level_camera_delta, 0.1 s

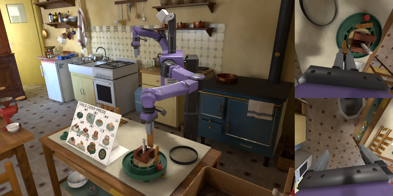R -105 307 1944, 0 100 0, -14 0 -99, 94. L -9 590 1038, 0 100 0, -63 0 -78, 11. Base. Camera 794, -1 35 94, 100 4 0

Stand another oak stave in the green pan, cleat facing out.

R500500500 L511518485499500500489
